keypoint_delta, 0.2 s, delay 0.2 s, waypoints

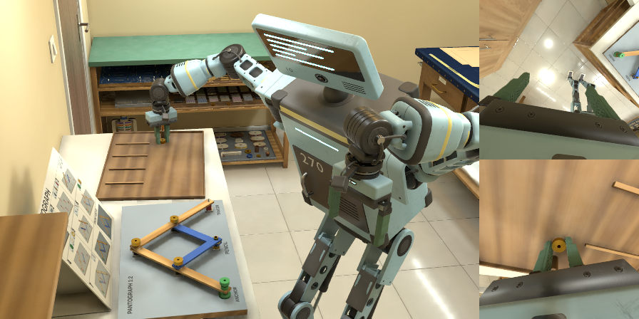R -284 1048 2102, 0 100 0, -86 0 -51, 26. L 239 679 994, 0 100 0, -61 0 79, 110. Base. Camera 1067, 1 47 88, 100 -1 0

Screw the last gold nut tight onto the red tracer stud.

R500450490490500498510500502 L499499500501501500500501500 B500500500
